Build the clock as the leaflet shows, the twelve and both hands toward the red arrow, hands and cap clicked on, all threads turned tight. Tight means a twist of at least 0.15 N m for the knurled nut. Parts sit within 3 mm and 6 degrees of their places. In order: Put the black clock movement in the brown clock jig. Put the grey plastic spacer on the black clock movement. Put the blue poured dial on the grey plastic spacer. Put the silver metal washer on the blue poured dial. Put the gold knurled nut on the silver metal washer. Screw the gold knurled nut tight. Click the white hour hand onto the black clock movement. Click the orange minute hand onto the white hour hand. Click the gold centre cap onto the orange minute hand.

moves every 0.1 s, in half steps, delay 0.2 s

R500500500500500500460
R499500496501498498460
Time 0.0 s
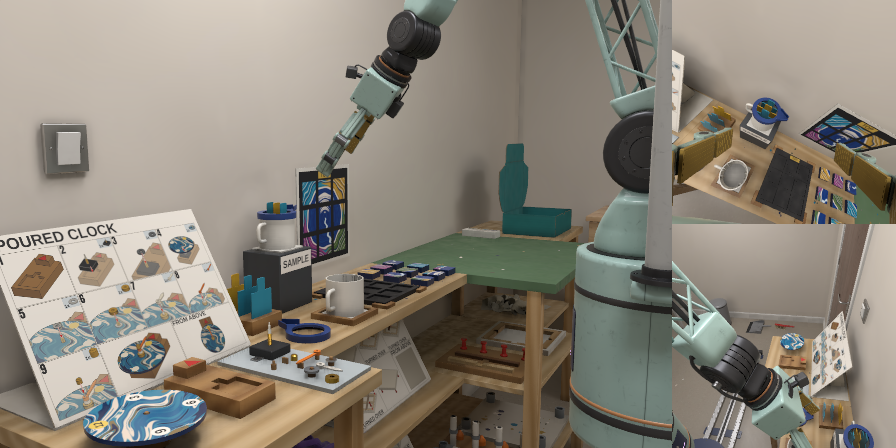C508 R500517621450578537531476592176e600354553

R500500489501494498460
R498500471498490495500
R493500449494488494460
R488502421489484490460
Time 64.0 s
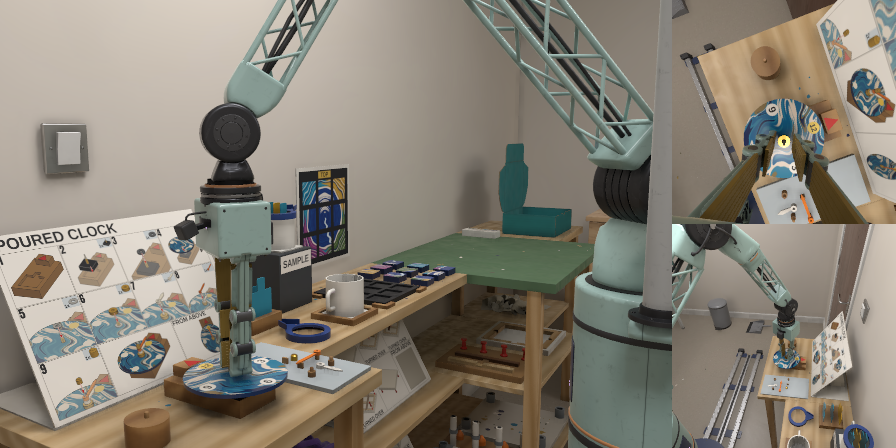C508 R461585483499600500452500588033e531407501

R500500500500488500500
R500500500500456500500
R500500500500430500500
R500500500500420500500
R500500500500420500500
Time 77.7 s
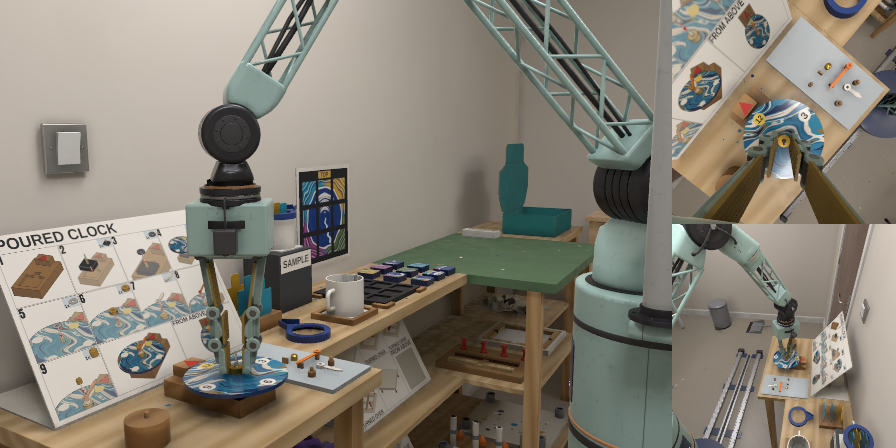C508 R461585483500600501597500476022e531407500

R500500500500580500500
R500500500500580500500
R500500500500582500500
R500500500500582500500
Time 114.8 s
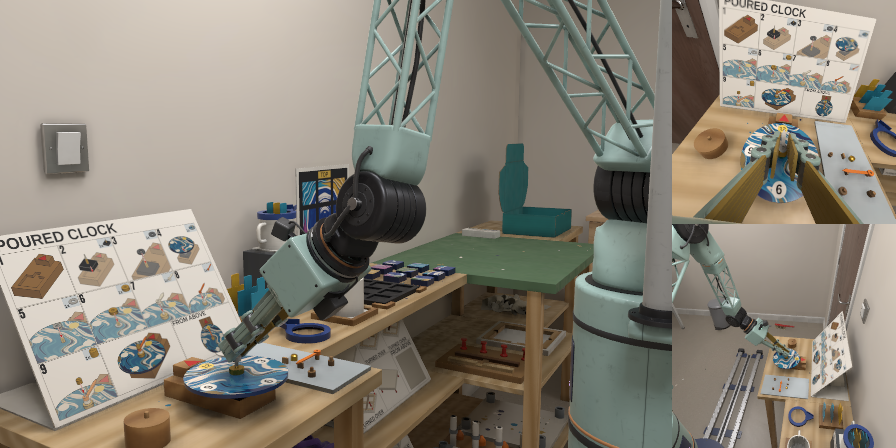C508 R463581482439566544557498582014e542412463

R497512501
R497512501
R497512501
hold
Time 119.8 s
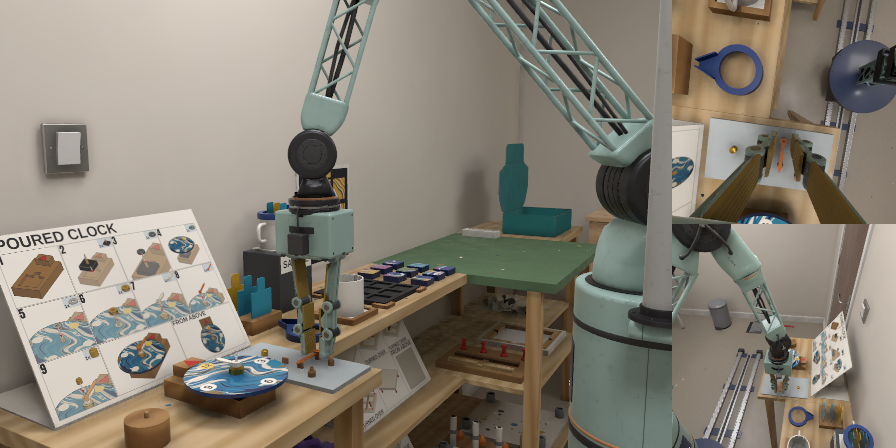C508 R491594524501600500584499446027e535400526

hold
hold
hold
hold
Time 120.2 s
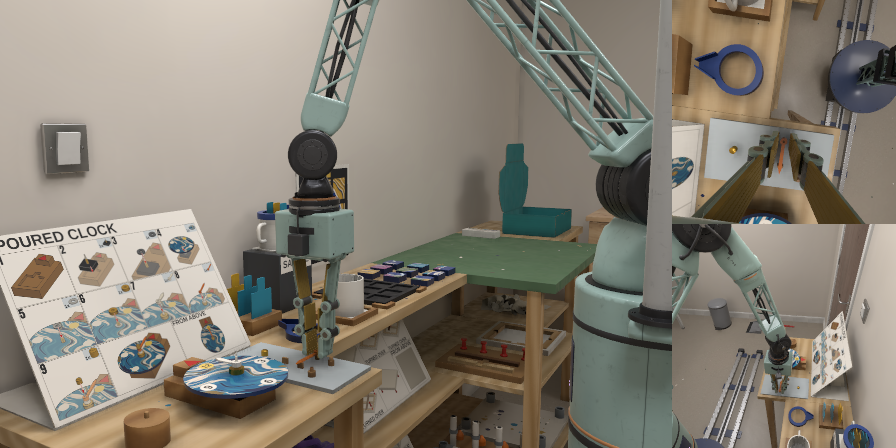C508 R491594524501600500584499446012e535400526

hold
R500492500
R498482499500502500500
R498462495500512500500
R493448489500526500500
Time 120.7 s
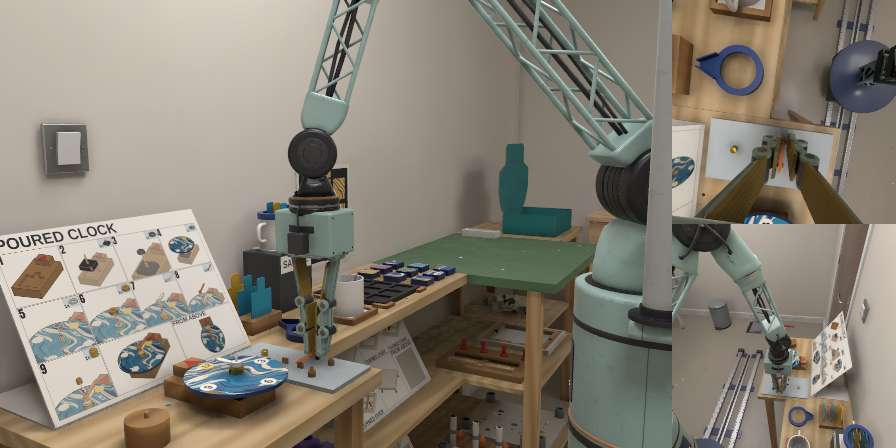C508 R491592524500600500584500446012e537399526

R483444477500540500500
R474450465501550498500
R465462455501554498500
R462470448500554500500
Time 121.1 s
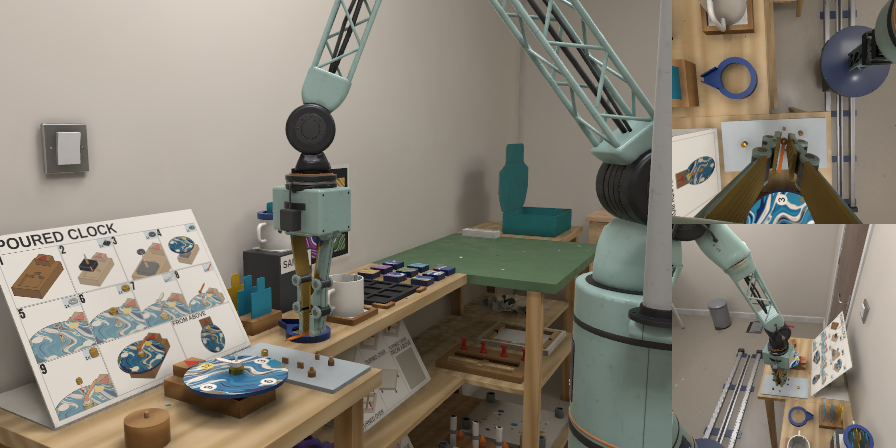C508 R488581520500600500566500425012e544393523

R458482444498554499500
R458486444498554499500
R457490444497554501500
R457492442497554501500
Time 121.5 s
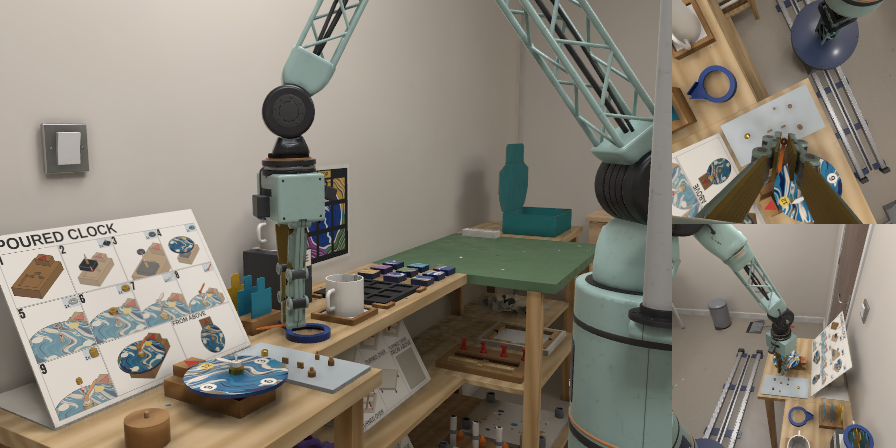C508 R479576508501600501530500405012e544394516

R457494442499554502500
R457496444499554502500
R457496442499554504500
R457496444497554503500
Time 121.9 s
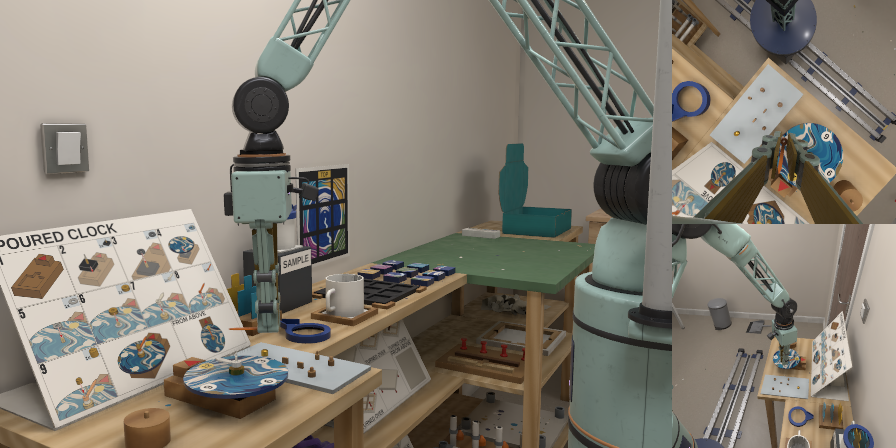C508 R470574496501600501489501401012e541397509

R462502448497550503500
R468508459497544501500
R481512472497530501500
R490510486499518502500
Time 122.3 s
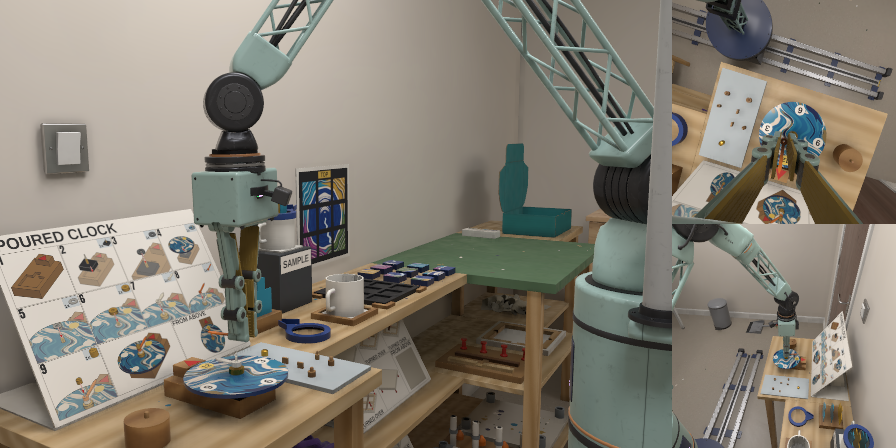C508 R462575485501600501453501412012e537402503

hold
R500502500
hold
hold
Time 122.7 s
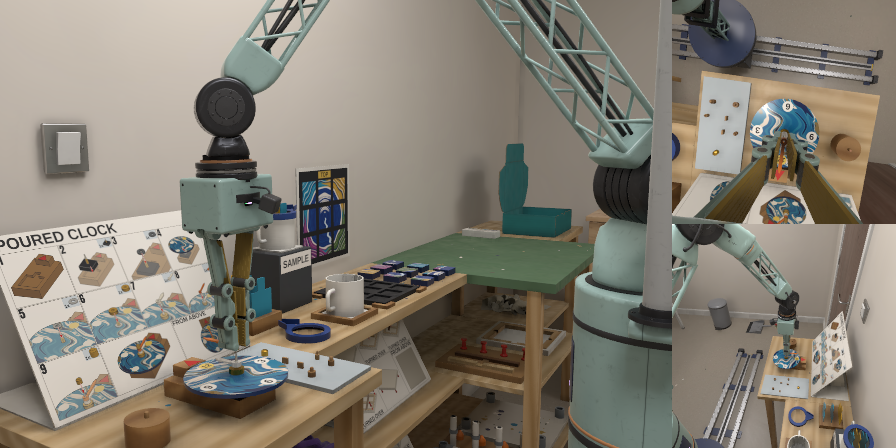C508 R461576483500600500446500416012e536403502

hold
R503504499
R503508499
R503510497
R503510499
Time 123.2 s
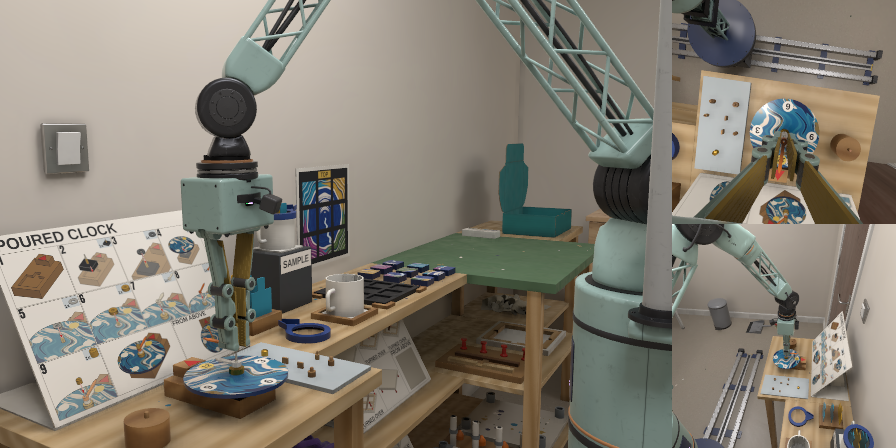C508 R461577483500600500446501416012e535403502

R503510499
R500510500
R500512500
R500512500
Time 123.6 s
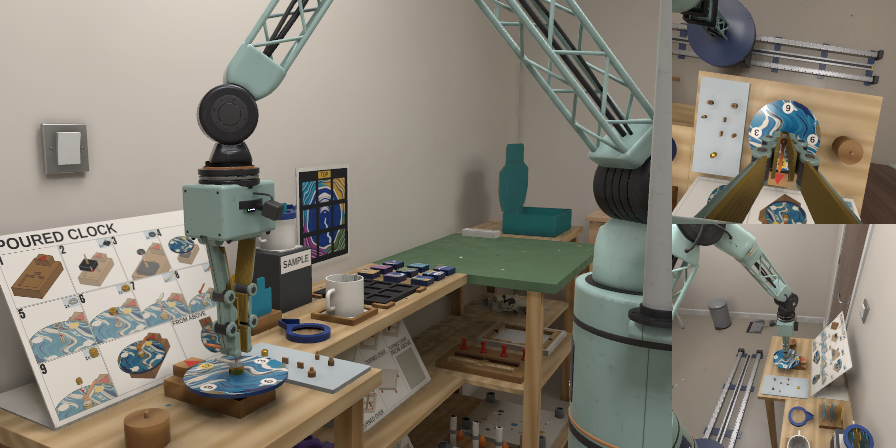C508 R461579483501600500446501416012e534404501

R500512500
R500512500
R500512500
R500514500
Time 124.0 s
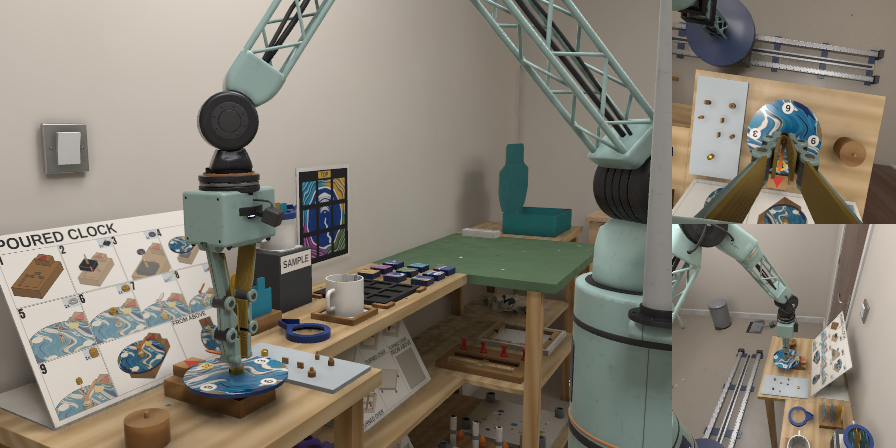C508 R461581483501600500446501416012e533405501

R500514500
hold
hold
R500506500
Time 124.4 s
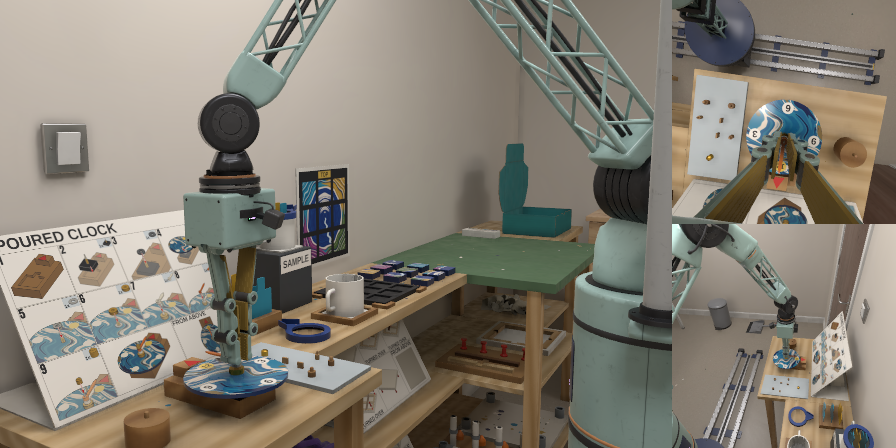C508 R461582483500600500446500416012e533405501

R500502500500498500513
R500500500
hold
hold
hold
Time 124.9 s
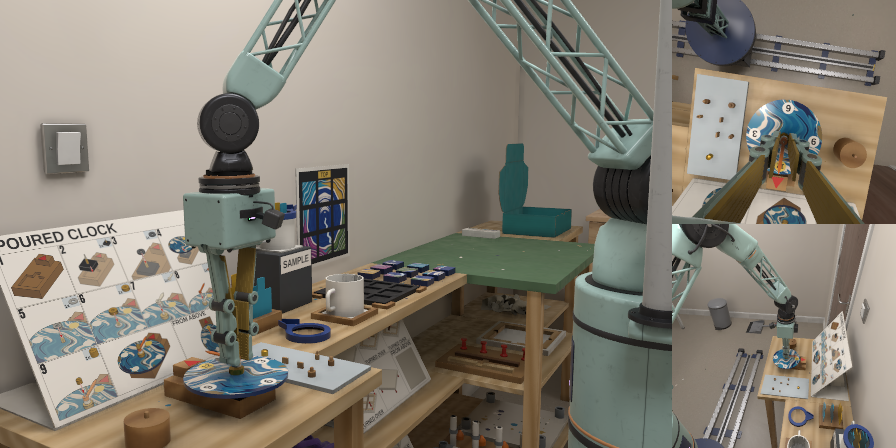C508 R461582483500600500447500415025e533405501

hold
R502490501498502499500
R502478505496504499500
R509466516491512497500
R515464529482524491500
R522474544473534486500
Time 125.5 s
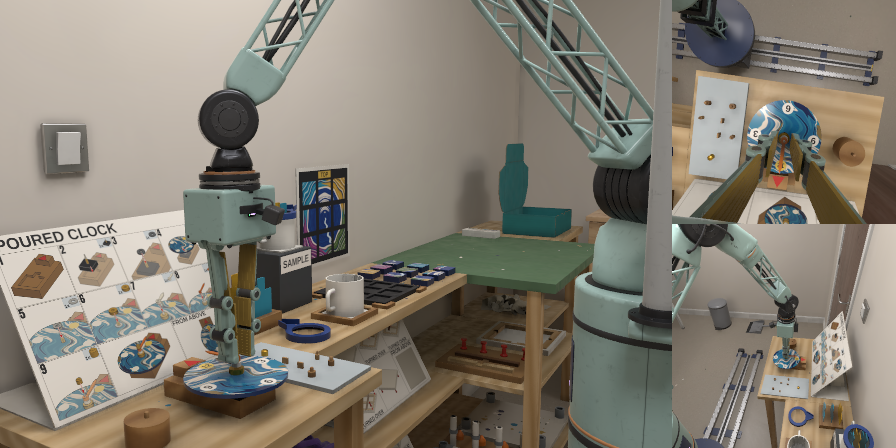C508 R462579483501600498445499417025e535403504

R524492556466542483500
R528502559462544482500
R528506559459546483500
R526508556461546486500
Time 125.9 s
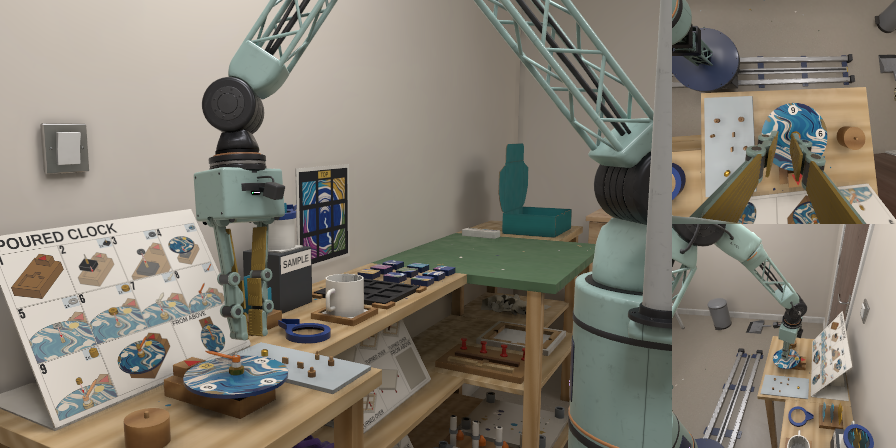C508 R467575495507596475422490439025e535401521

R526510556462546486500
R527510555462548486500
R524512556464548489500
R524514556465548491500
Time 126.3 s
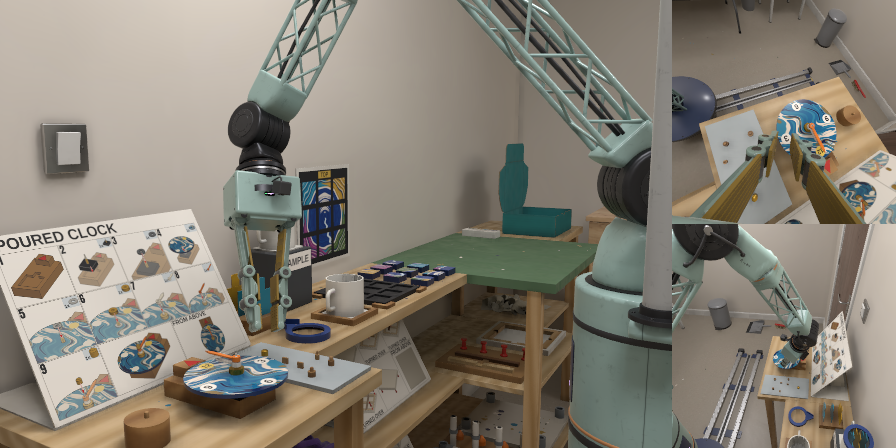C508 R473577506503585448405487473025e532404542

R526518552467550492500
R524524551471552492500
R523528549473552492500
R519536541477548494500
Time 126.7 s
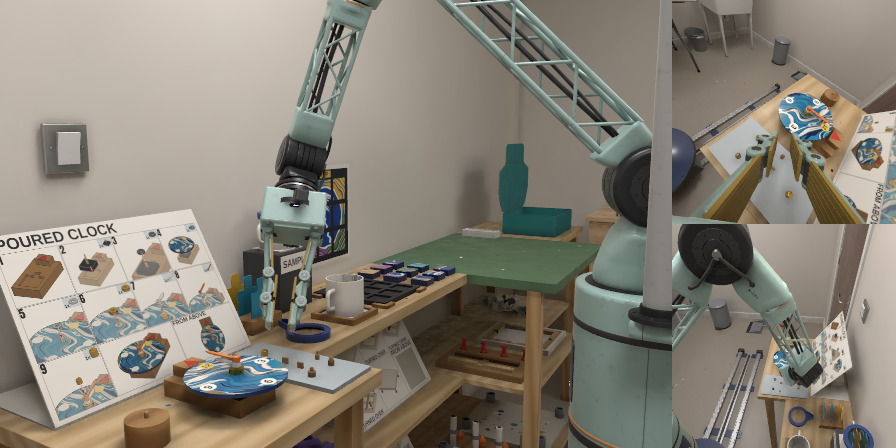C508 R478580516487572432401490508025e531409563

R514540533479544492500
R510532519487530495500
R505524510494518498500
R502510501
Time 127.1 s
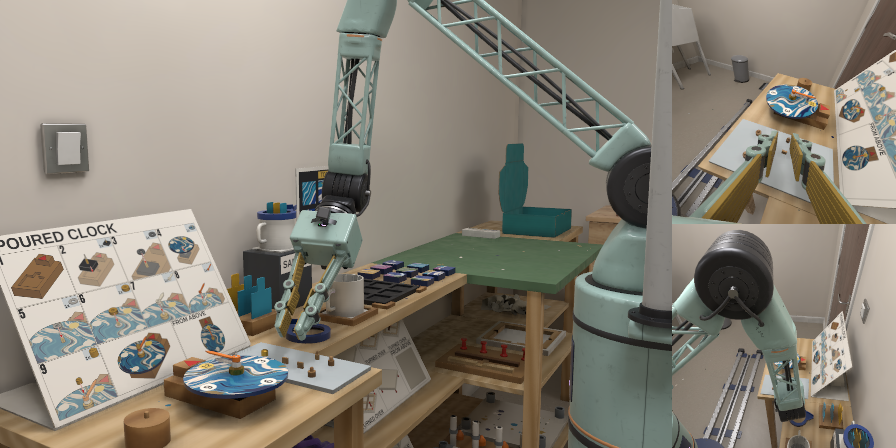C508 R481588525465561429410499544025e527419578

R500504500501502498500
hold
hold
R493498502500502500500
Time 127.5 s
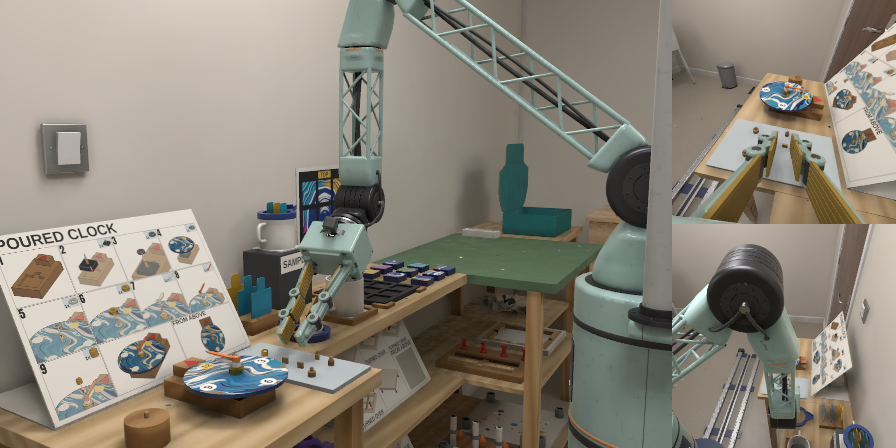C508 R482589525462561430412500547025e526420579

R485496507500506500500
R467496516500512500500
R453498523499516502500
R451500525499518502500
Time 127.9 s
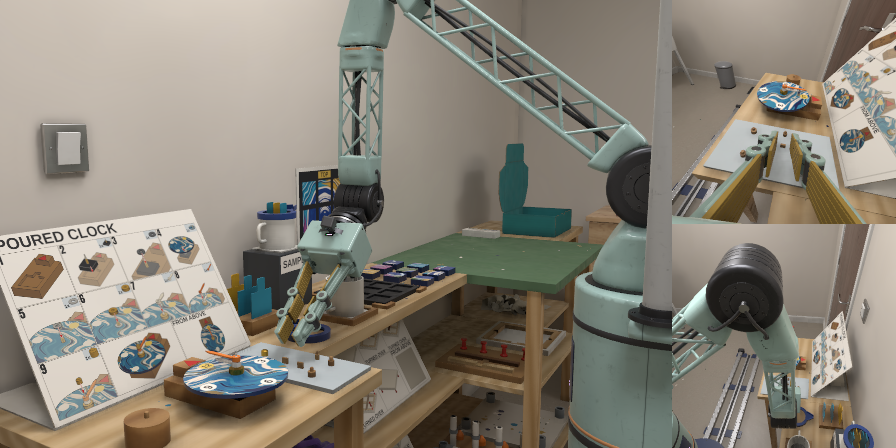C508 R479589526461561431413500550025e526420578

R456502522499516502500
R469502514499512502500
R482504508499508502500
hold
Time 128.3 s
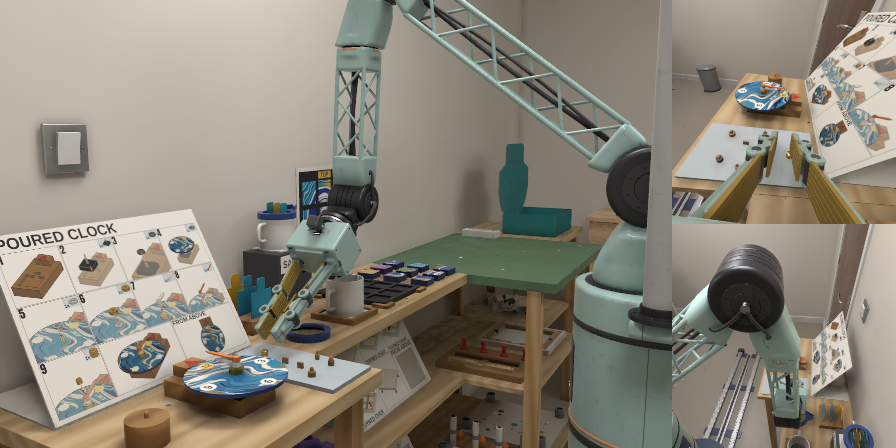C508 R469589531453560435419500559025e525421579

hold
R500500500500502500500
hold
hold
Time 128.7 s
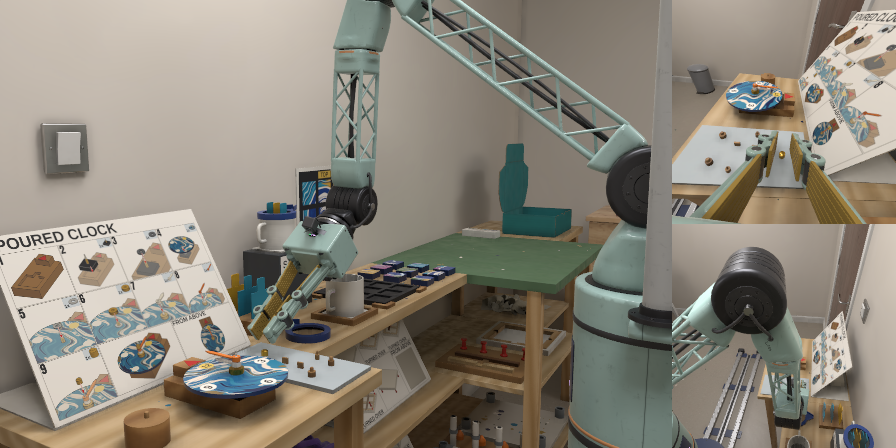C508 R468589532451560436421500561025e525422579

R499504502
R499508502
R500514500
R500518500
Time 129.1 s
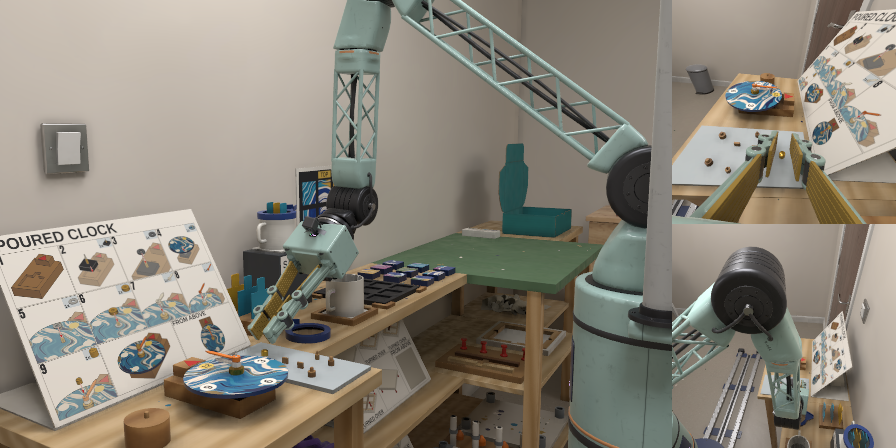C508 R468590532451560437421500561025e524422579

R500522500
R500522500
R500516500
R500510500
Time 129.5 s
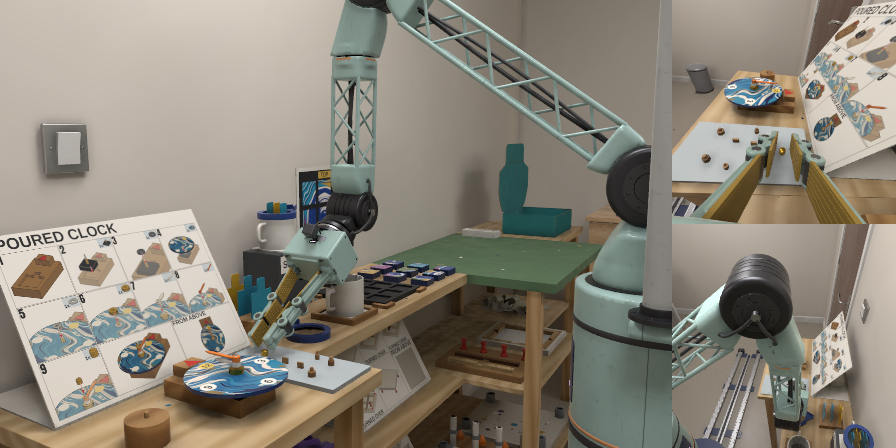C508 R468594532451560436421501561025e521426580

hold
R500502500
hold
R500500500500500500475
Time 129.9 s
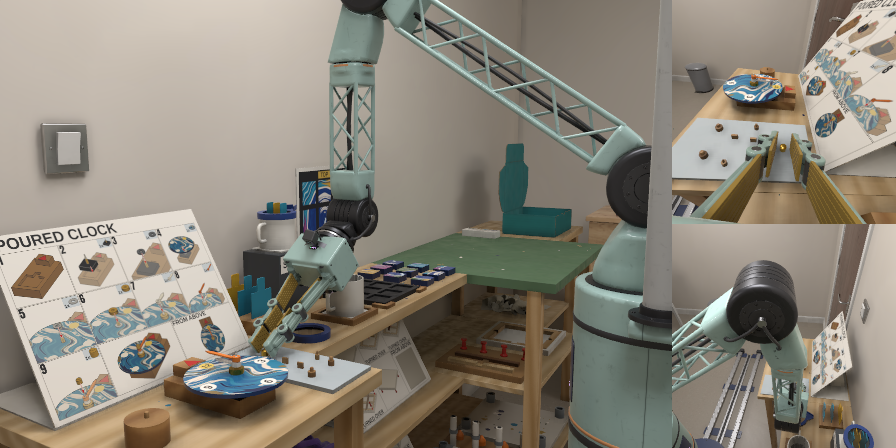C508 R468596532451560437421500561025e520428581

hold
hold
hold
hold
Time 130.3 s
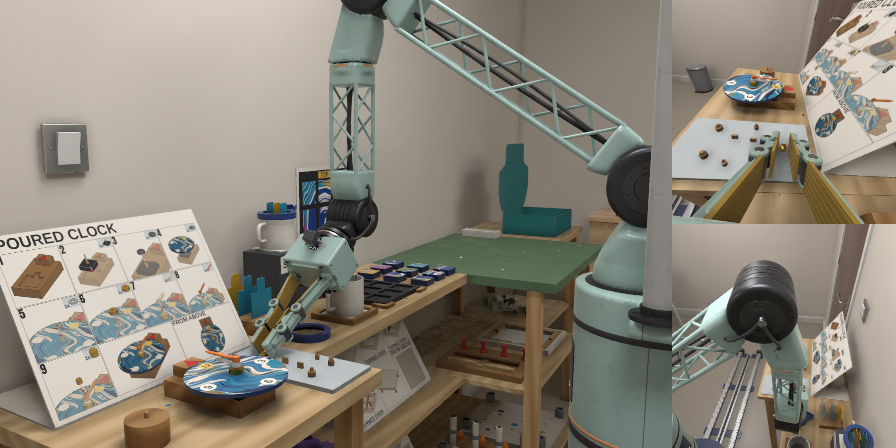C508 R468596532451560437421500561012e520428581

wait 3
R500492500
R500480500
R499458496
R498438487
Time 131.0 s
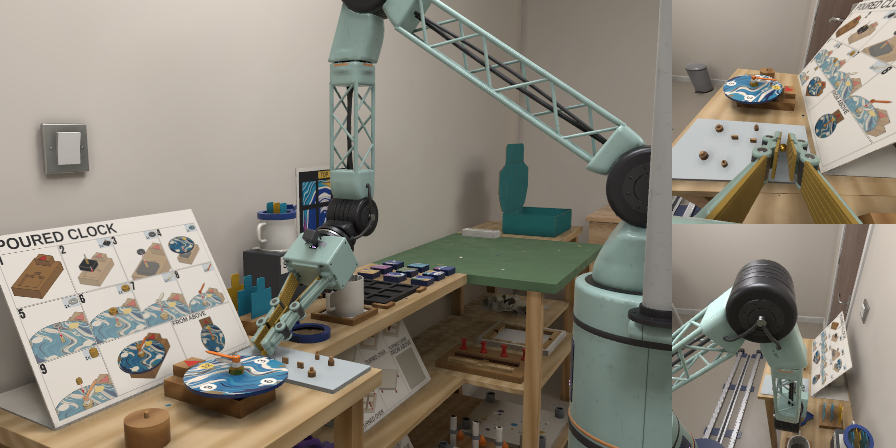C508 R468594532451560437421500562012e522426580

R496428464
R493432444
R490448422500500500500
R489464409
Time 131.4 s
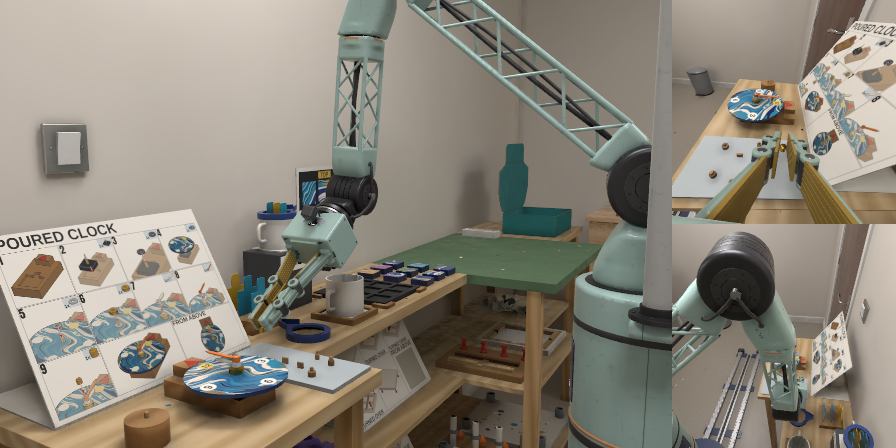C508 R467580525451560437421500562012e529413570

R487478402
R488486400
R489490400
R489492402
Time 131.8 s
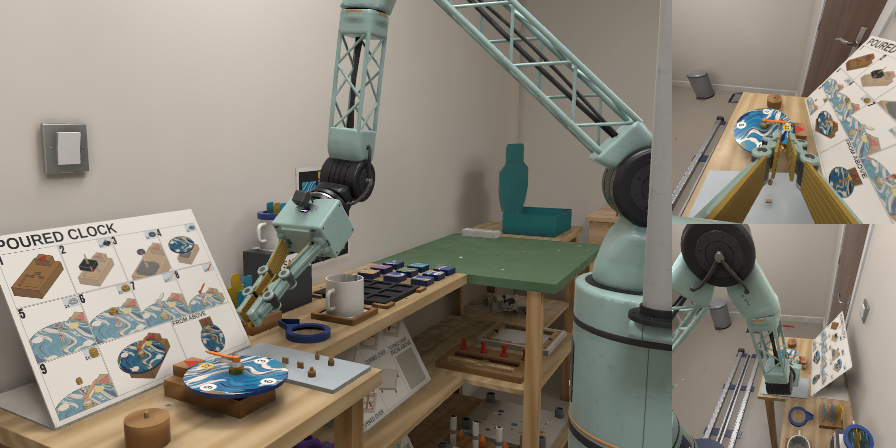C508 R465574504451561437421500562012e530407552

R491498418
R493506436
R496510464
R497512484
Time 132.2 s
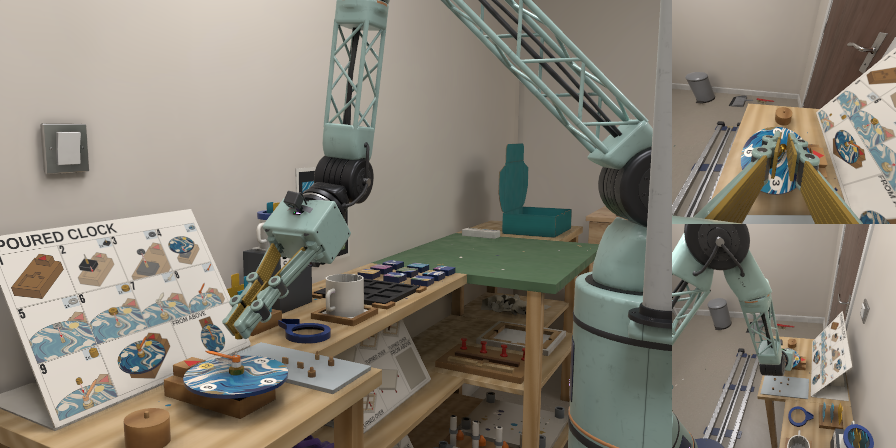C508 R463574486451561437421500562012e528407537

hold
hold
hold
hold
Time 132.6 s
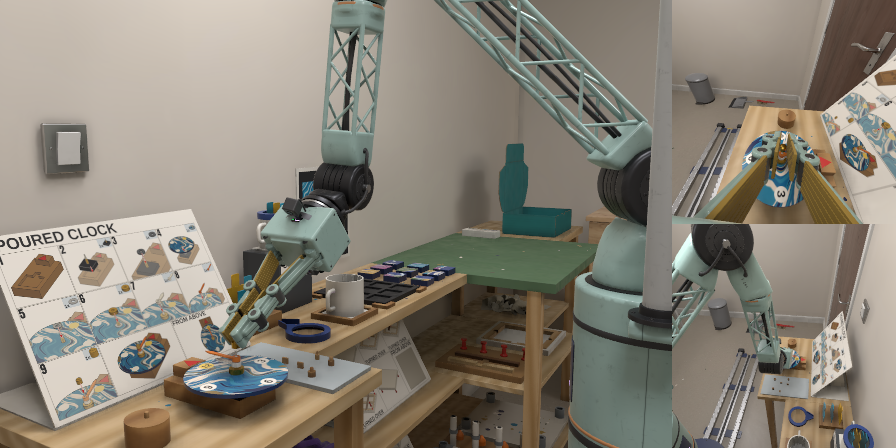C508 R463575484451560437421500562012e526409536

R499502497503500497500
R499504497508500495500
R497506497514500490500
R498508499517500487500
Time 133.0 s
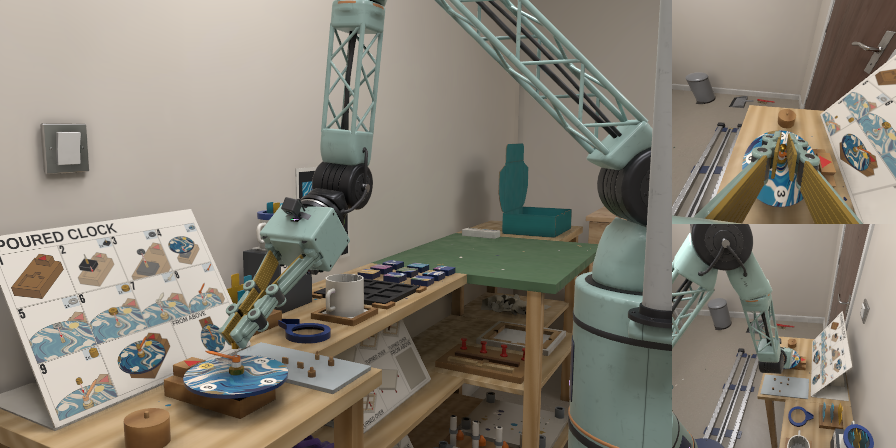C508 R462576484452562438421501562012e527408535

R499510497512500490500
R498510499508502495500
R498510499
R501510498
